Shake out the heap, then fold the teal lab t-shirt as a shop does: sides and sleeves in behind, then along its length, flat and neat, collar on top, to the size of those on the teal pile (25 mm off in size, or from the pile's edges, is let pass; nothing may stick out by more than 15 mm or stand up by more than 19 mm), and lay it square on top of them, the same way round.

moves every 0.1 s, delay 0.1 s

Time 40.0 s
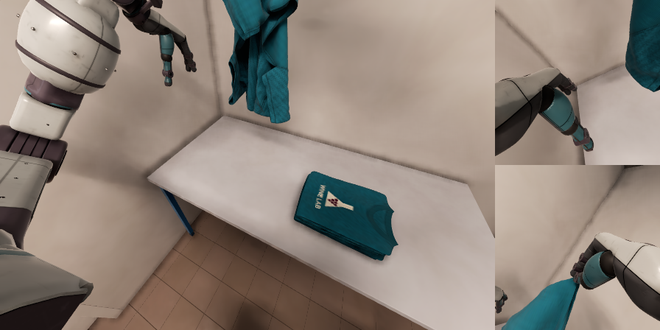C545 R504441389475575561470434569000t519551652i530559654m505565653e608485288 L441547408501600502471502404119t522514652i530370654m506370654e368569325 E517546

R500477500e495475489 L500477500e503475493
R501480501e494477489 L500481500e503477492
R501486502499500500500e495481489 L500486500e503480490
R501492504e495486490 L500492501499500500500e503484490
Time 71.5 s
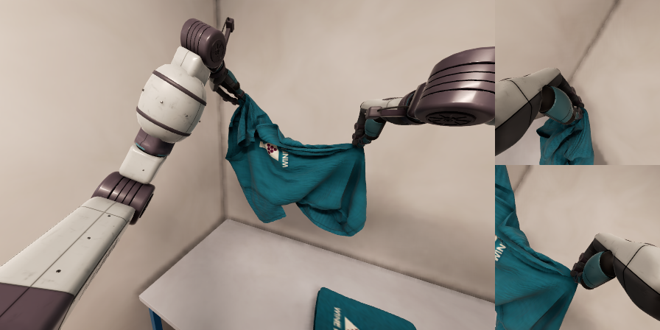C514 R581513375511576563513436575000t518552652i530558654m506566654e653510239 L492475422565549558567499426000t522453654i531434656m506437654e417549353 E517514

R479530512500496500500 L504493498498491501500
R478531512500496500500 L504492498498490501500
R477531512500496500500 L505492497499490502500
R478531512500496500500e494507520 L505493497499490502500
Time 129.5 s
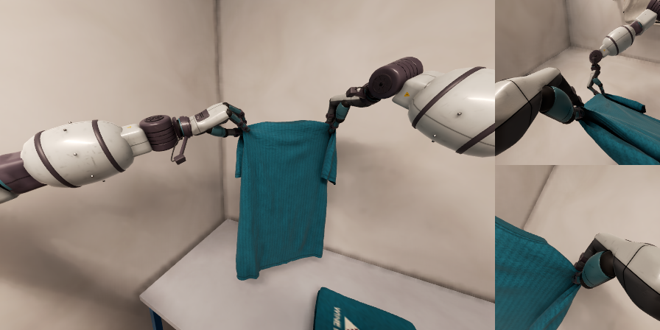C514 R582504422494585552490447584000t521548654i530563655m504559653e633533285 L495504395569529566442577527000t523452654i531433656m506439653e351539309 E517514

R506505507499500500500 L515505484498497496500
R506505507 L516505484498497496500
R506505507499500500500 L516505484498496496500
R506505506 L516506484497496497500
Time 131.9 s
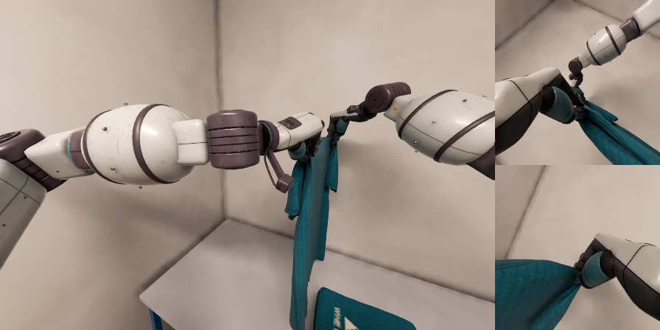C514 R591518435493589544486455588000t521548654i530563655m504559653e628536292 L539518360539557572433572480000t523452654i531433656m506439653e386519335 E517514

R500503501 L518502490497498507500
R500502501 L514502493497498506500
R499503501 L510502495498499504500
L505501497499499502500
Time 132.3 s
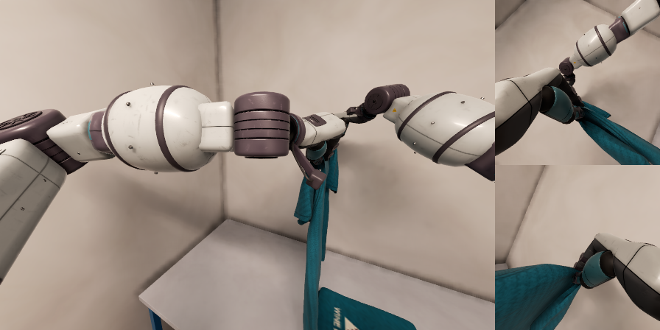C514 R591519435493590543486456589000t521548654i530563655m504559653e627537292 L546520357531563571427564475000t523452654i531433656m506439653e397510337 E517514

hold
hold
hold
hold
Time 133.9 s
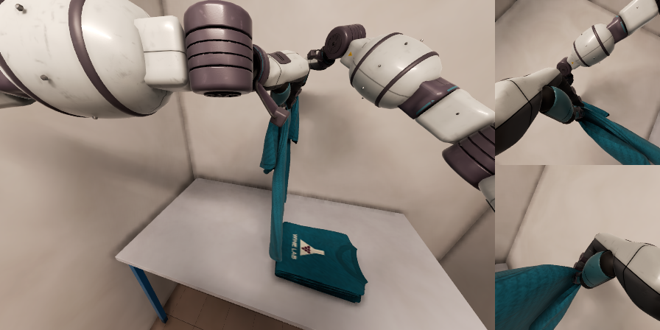C528 R549515450485590541469456584000t521548654i530563655m504559653e612532317 L522515364515564575433562460000t523452654i531433656m506439653e380504317 E506528

hold
hold
hold
hold
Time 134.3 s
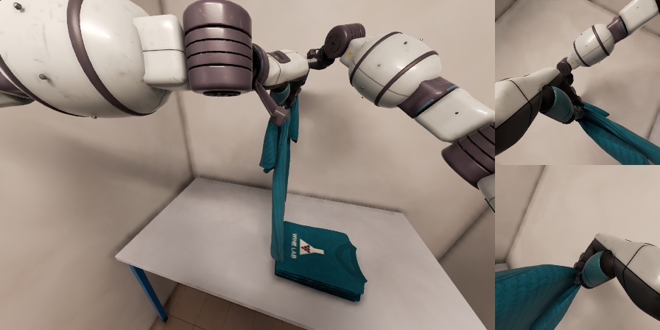C528 R548515450485590541469456584000t521548654i530563655m504559653e612532317 L521515364515564575433562460000t523452654i531433656m506439653e380504316 E506529

hold
hold
hold
hold
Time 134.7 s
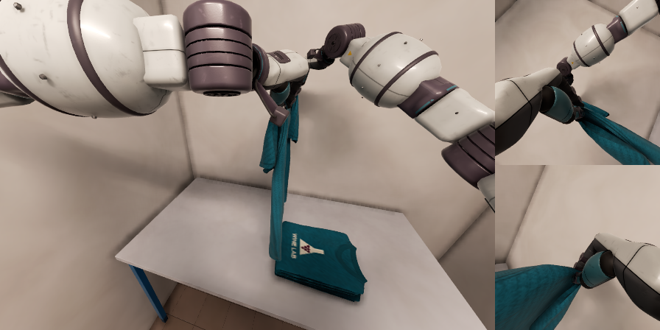C528 R548515450485590541469456584000t521548654i530563655m504559653e612532317 L521515364515564575433562460000t523452654i531433656m506439653e380504316 E506529

hold
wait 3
R497507500 L498506499499499500500e499500499
R494514499 L497514499498499499500e498504500
R494520500500499500500 L496520499498498499500e498508503
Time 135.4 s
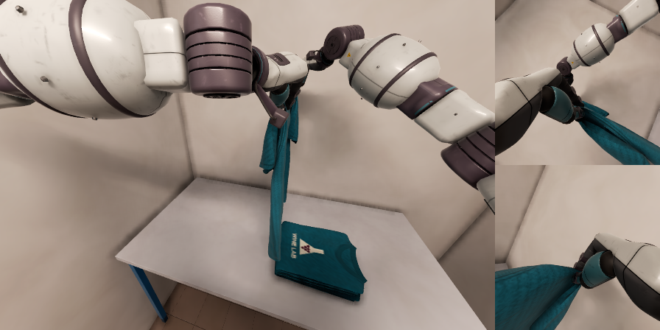C528 R548516451485590541469456584000t521548654i530563655m504559653e612532317 L521516364514565575433562459000t523452654i531433656m506439653e380504317 E506529

R496524501 L496524500498498499500e499511505
R497523502 L497522501499498499500e500511505
R498519501 L498519501499498499500e501509504
R498518500 L498518500498497499500e503508505
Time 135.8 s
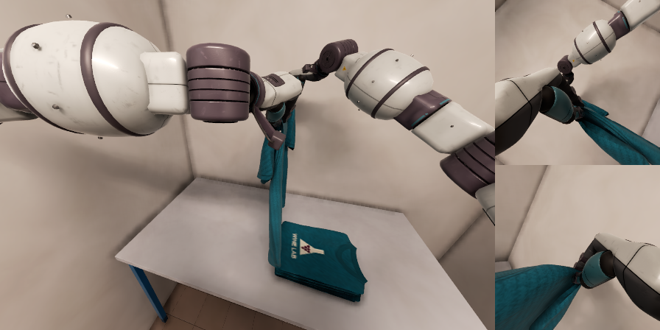C528 R546525450485590541468456584000t521548654i530563655m504559653e614537316 L519525364513566574435562456000t523452654i531433656m506439653e379508317 E506529

R497518500 L497516500498497499500e501507504
R493514502 L493513501498498499500
R487514504 L487513503498498499500
R478514507501499500500 L479514506498498498500
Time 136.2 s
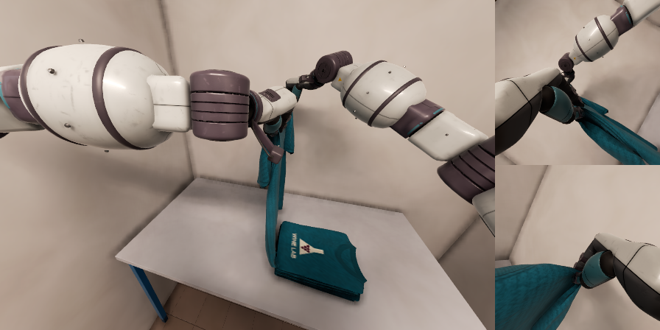C528 R544532451484590541468456584000t521548654i530563655m504559653e614541317 L517532365512568572438562452000t523452654i531433656m506439653e378511319 E506529

R473514508 L473514508498497498500
R472514508 L472514508e476514486
R473514508 L473514507498498499500e477511484
R475515507 L475514507498498499500
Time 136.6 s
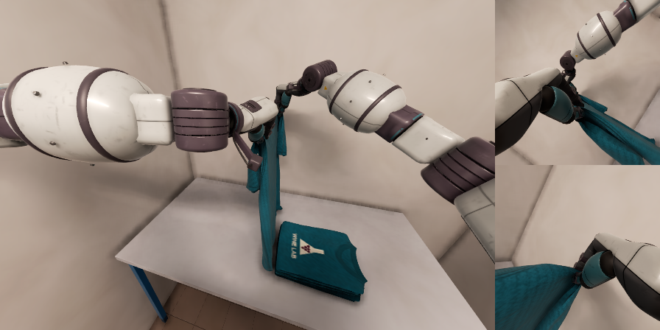C528 R533538454484589542468455583000t521548654i530563655m504559653e610543319 L507538368511569571441562449000t523452654i531433656m506439653e371518315 E506529

R476515507 L476515507498497499500
R477516507 L477515507498497499500
R477515508501500500500 L477515507498498499500
R477514507 L477514507499498499500e481512484
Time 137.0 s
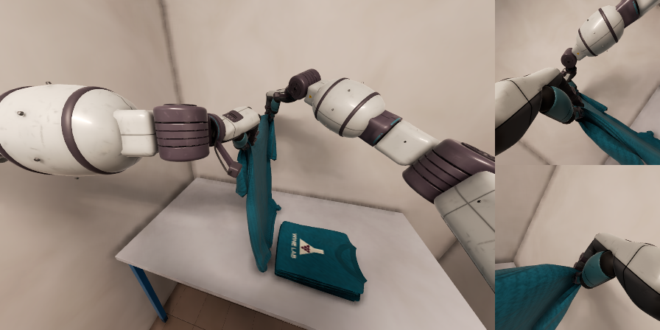C528 R523544457484589542468455583000t521548654i530563655m504559653e603545323 L497544371510571570444562445000t523452654i531433656m506439653e362524310 E506529

R477514506 L477515506498497499500e483510485
R478515506 L478514505498497498500e484511485
R479516506 L479515506e485513485
R479515507501499500500 L479515507499498499500
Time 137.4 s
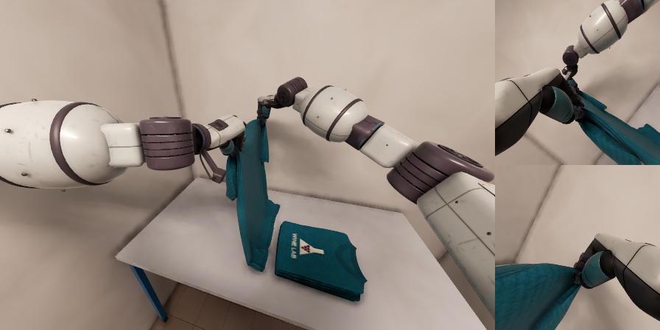C528 R514551460484589542468455583000t521548654i530563655m504559653e597548326 L488550373509572568447562442000t523452654i531433656m506439653e355529303 E506529

R479515507 L479515506498498499500
R480515507 L479514506498497499500
R479514506 L479514506498497499500
R480514505 L480515505498498499500
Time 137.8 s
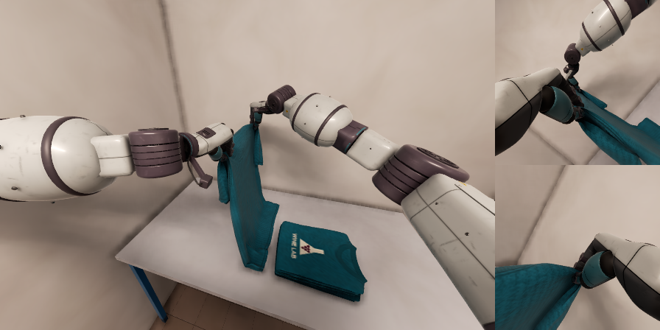C528 R506557463483589543467454583000t521548654i530563655m504559653e591550329 L479557376508574567450561439000t523452654i531433656m506439653e349534297 E506529

R480516505501500500500 L480515505498498498500
R480515506 L480515505498498498500e489508484
R480515506 L480514506498497499500e489505485
R481514506 L481514506498497499500e491507487
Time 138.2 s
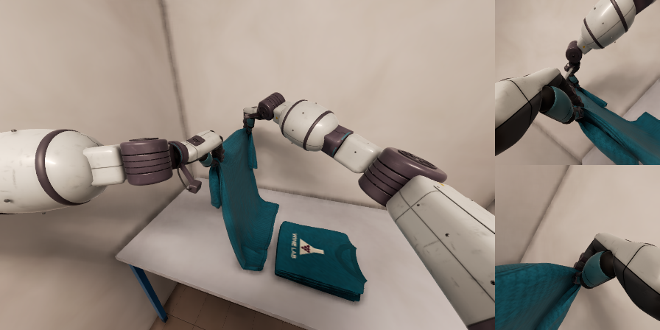C528 R497563465483589543467454582000t521548654i530563655m504559653e584553331 L471563379508575565453561436000t523452654i531433656m506439653e344538291 E506529

R481515506 L482515506e492508487
R482516506501500500500 L481515505499498499500e492507486
R481514506 L481514505498497499500
R482516505 L481514505498497498500
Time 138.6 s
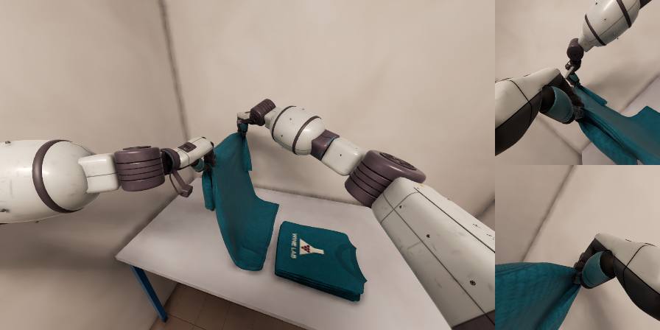C528 R489569468483588544467453582000t521548654i530563655m504559653e577555333 L463569381507576564456560433000t523452654i531433656m506439653e341541285 E506529

R481515505 L482514505498498498500
R483515506501499500500 L482515505498498499500
R483513505 L483514505498498499500
R490509504 L489509503
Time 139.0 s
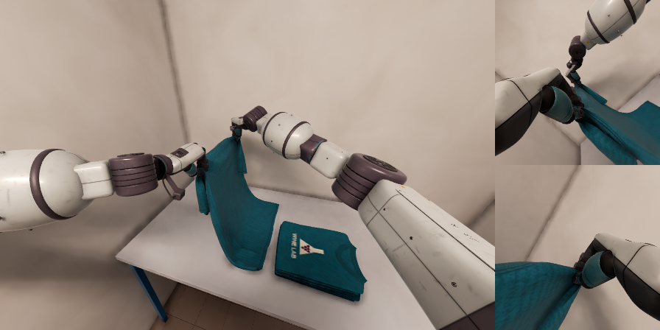C528 R482576470483588544466453581000t521548654i530563655m504559653e570557334 L455575384506578562460559430000t523452654i531433656m506439653e338544280 E506529

hold
L500499499
hold
hold
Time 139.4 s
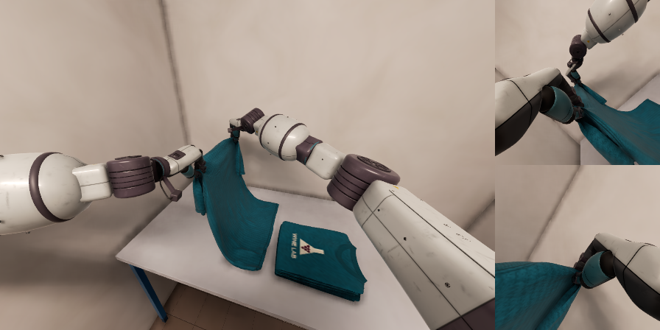C528 R480577471482588544466452581000t521548654i530563655m504559653e567558334 L454577384507578562460559429000t523452654i531433656m506439653e337545278 E506529

hold
hold
R500500500
hold
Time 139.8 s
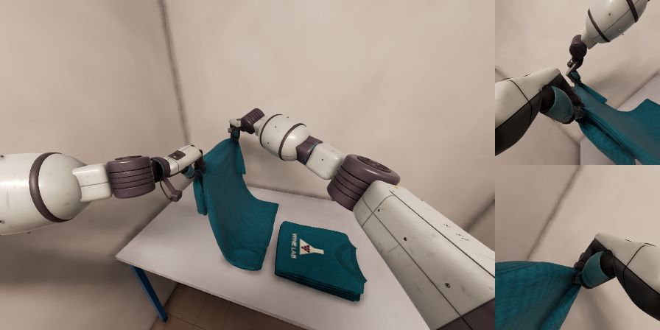C528 R480577471482588544466453581000t521548654i530563655m504559653e567558334 L454577384506578562460559429000t523452654i531433656m506439653e337545278 E506529

hold
hold
hold
hold
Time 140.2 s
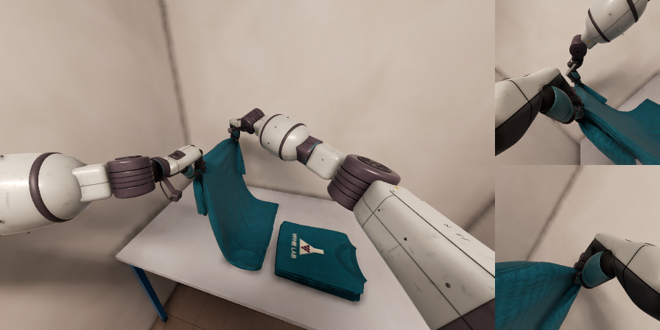C528 R480577471482588544466452581000t521548654i530563655m504559653e567558334 L454577384506578562460559429000t523452654i531433656m506439653e337545278 E506529

hold
hold
hold
hold
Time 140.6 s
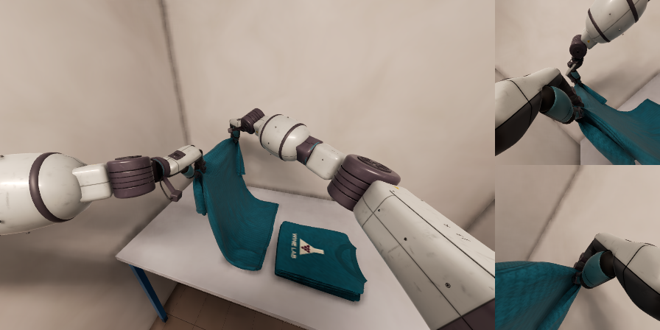C528 R480577471482588544466453581000t521548654i530563655m504559653e567558334 L454577384506578562460559429000t523452654i531433656m506439653e337545278 E506529

hold
hold
hold
hold
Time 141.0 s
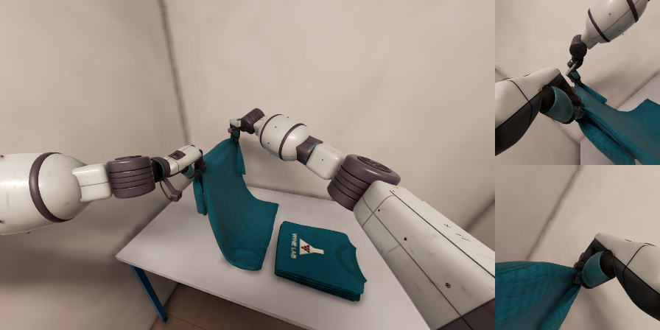C528 R480577471482588544466453581000t521548654i530563655m504559653e567558334 L454577384506578562460559429000t523452654i531433656m506439653e337545278 E506529

hold
hold
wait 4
R495505502 L495504502496498499500
R490509503500500501500 L489509504492496499500
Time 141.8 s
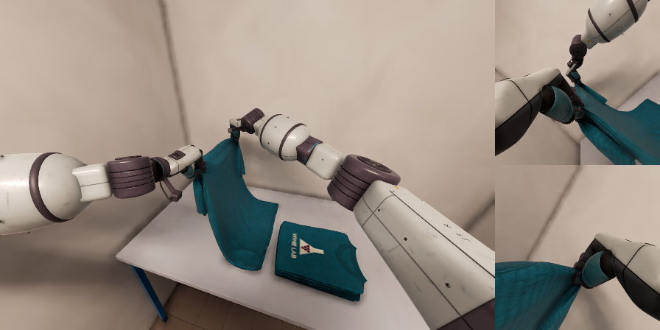C528 R480577471482588544466452581000t521548654i530563655m504559653e567558334 L454577384506579561460558429000t523452654i531433656m506439653e337545278 E506529

R486513504 L486511505490495498500
R486513504 L485511505490495498500
R486512504 L486511505490495498500
R487512504 L486511505490495499500
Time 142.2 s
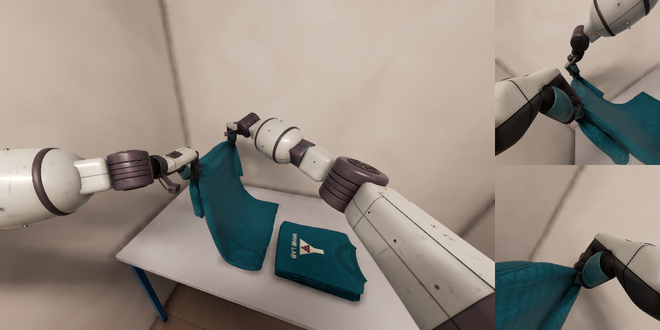C528 R474582472481588544466452581000t521548654i530563655m504559653e562560335 L448582386505586551467549419000t523452654i531433656m506439653e337545278 E506529

R487512504 L487510505489495499500
R487512505 L487510505489494498500
R486512504500499500500 L487511505490494498500e502495503
R487512504 L486511506490495498500e501495502
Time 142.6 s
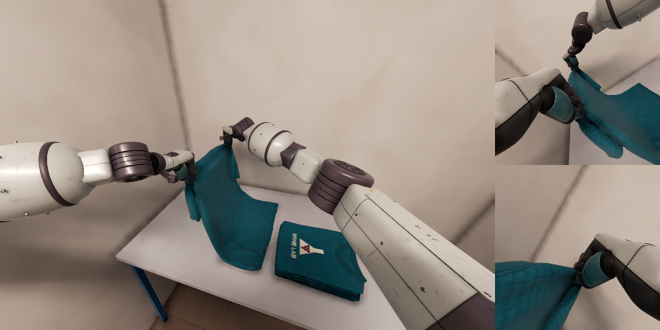C528 R469587474481588544466452581000t521548654i530563655m504559653e555561335 L442587387504593538475537411000t523452654i531433656m506439653e337544279 E506529

R487511504e484497501 L487510505490496498500e502496503
R488511504501500501500e485493501 L488511505490496499500
R492505503e491494500 L492506503494497500500
Re496497500
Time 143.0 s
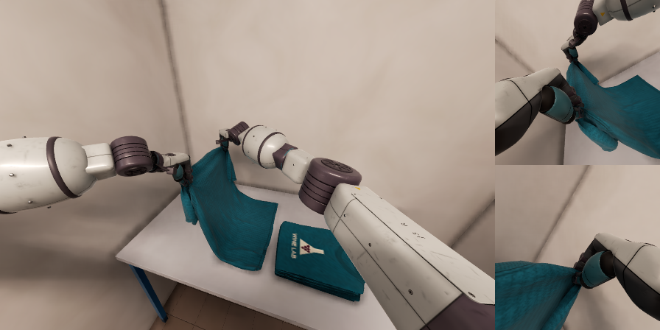C528 R463592475480588544466452581000t521548654i530563655m504559653e548561335 L437592389504597525481525405000t523452654i531433656m506439653e338543280 E506529

hold
hold
hold
hold
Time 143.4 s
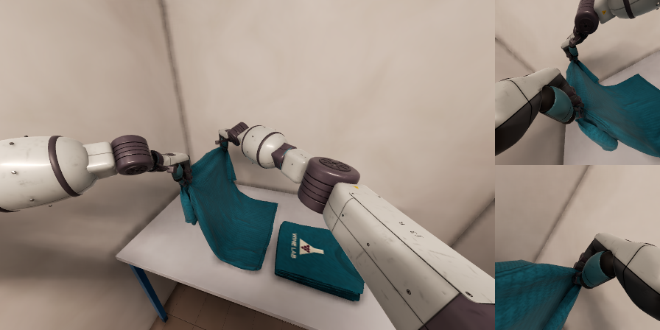C528 R463592476480588544466452581000t521548654i530563655m504559653e547560335 L437592390504597524481525405000t523452654i531433656m506439653e338542280 E506529

hold
R502501500
R504500500500501500500 L502500499 B501500502
R507500499 L504500499 B502499504
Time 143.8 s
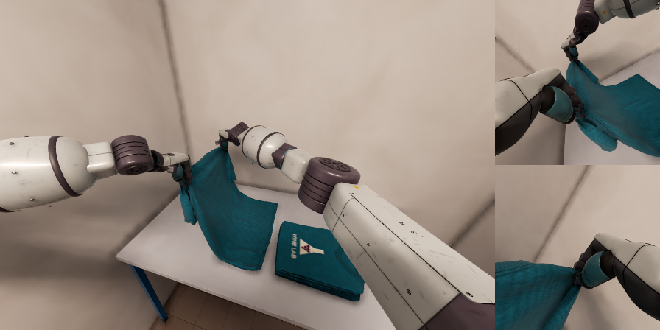C528 R463592475480588544466452581000t521548654i530563655m504559653e548560335 L437592389504597524481525405000t523452654i531433656m506439653e338542280 E506529

R508500498500501500500 L505500499500501500500 B503498506
R512501498500502500500 L506500498500502500500 B505498507
R514501497 L508499498500502500500 B506497509
R516500497500502500500 L509499498500502500500 B507497510
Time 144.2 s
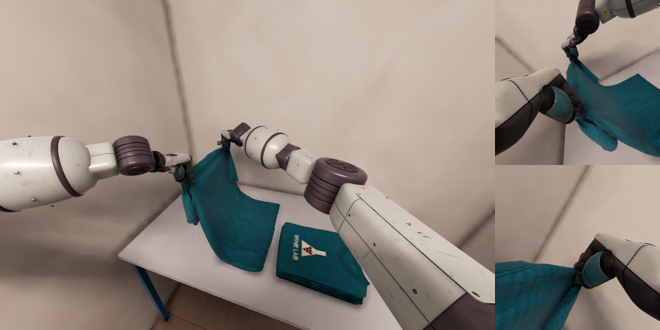C528 R467592475481587545467451581000t521548654i530563655m504559653e552560335 L439592389504597524480525405000t523452654i531433656m506439653e338542281 E506529

R518501496499503500500 L510500497500502500500 B507496512
R521500495500503500500 L512500496500503500500 B508496514
R522500493500503500500 L513499496500503500500 B509496516
R525500492500503500500 L515499496500503500500 B510495517
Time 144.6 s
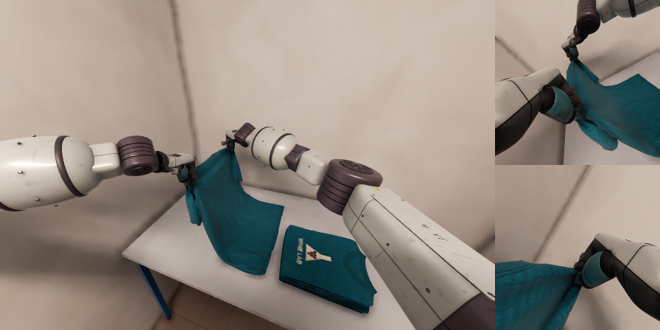C528 R474592473483587545470451582000t521548654i530563655m504559653e561561334 L443592388505597524476525406000t523452654i531433656m506439653e339542283 E506529

R526500492500504500500 L515500496499504500500 B511495518
R529501492500504500500 L516501495499504500500 B512494519
R530500491499504500500 L517500494500504500500 B513494520
R531500489499504500500 L518500494500504500500 B514494522
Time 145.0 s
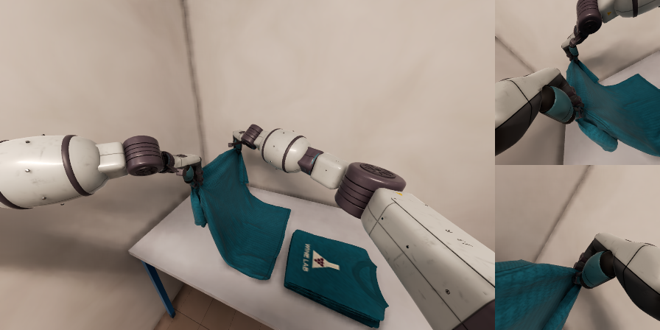C528 R485592469485587546475451584000t521548654i530563655m504559653e572563332 L449592386507597524472524407000t523452654i531433656m506439653e341542286 E506529

R531499488500505500500 L518499494500505500500 B514494523
R532500487500505499500 L518500493500505500500e505496508 B514493524
R533500486500505499500 L519500492500505500500e505495508 B515493524
R534499485500505500500 L520499491500505500500e505496508 B515493524
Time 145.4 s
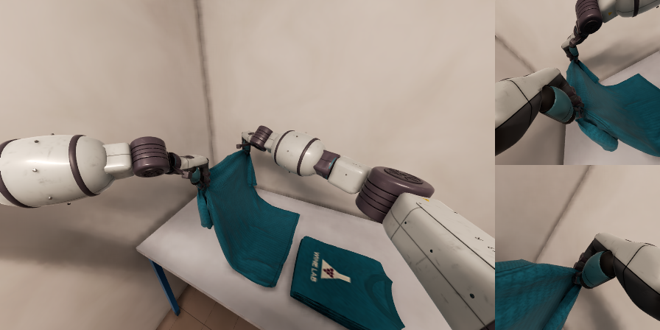C528 R497592464488588547480452585000t521548654i530563655m504559653e585564328 L457592384508597523466525409000t523452654i531433656m506439653e343541289 E506529

R535500485499505501500 L520499491500505500500e505498508 B515493525
R535501484499505500500 L519501491499505500500e505499509 B516493526
R534499483500505500500 L519500491500505500500e506498509 B516493526
R533499483500506500500 L519499491500505500500 B516493526
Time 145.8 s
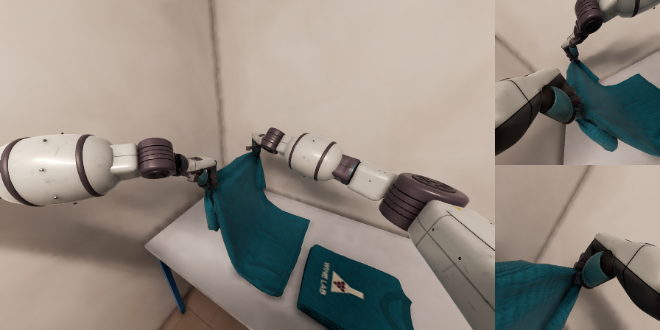C528 R511592457491588547486452586000t521548654i530563655m504559653e598566323 L465592380510597523460524412000t523452654i531433656m506439653e345540293 E506529

R534499482500506500500e528505484 L519499490500506500500 B516492526
R533500480500505499500e528506484 L519500488499506500500 B516492525
R533501480499505500500 L519500489499505500500 B515493525
R532499481499505500500 L519499490500505500500 B515493525
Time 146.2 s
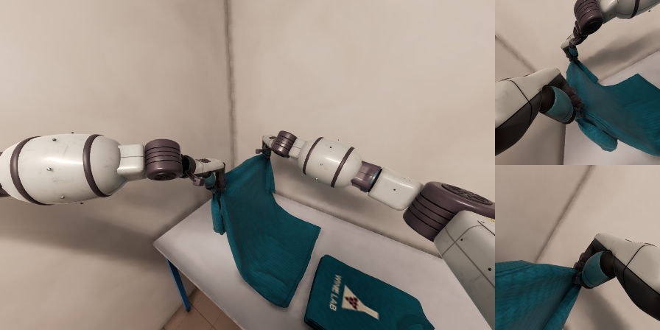C528 R524592450495587548492451587000t521548654i530563655m504559653e610568317 L473592376511597522453524415000t523452654i531433656m506439653e347539296 E506529

R530499481500505500500 L516500490500504500500 B515493524
R528499481500505499500 L515501489500504500500 B515493523
R529500481500505499500 L516500489500505500500 B514494523
R527499481500505500500 L515499489500505500500e505496506 B513494522
